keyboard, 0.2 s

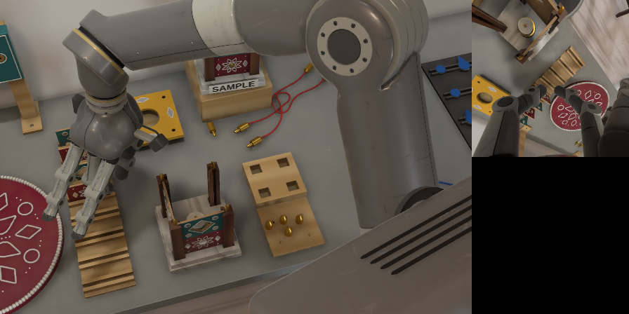R -197 946 620, -7 99 -11, -52 -13 -84, 13, tips 0 -19 176, 30 125 157, 0 18 178, -30 123 159. Base. Camera 1931, 1 82 57, 100 -1 0

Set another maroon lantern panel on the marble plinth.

> a34 f25 w25 q19
